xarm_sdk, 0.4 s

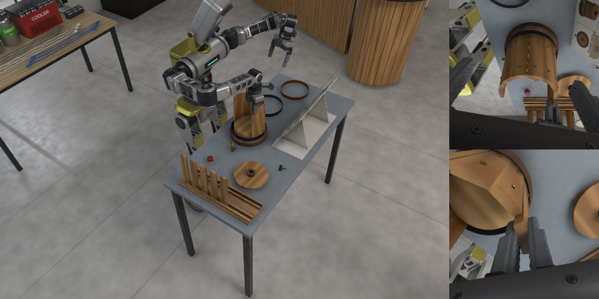R 386 -8 244, 2 -2 -100, 88 -47 3, 11. L 336 263 382, -11 -33 -94, 95 -31 0, 110. Base. Camera 1235 -1187 1499, -46 51 -73, 77 63 -6
right.set_servo_cartesian([386.4, -7.9, 244.1, 178.4, 0.3, 62.0])
right.set_gripper_position(84)
left.set_servo_cartesian([336.2, 262.7, 381.9, -180.0, 20.0, 72.0])
left.set_gripper_position(850)
base.move(0.0, 0.0, 0.0)

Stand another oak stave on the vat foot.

right.set_servo_cartesian([386.7, -7.5, 227.0, 178.4, 0.3, 62.1])
right.set_gripper_position(1)
left.set_servo_cartesian([336.1, 262.7, 381.9, -180.1, 20.0, 72.0])
base.move(-0.2, 0.0, 0.0)
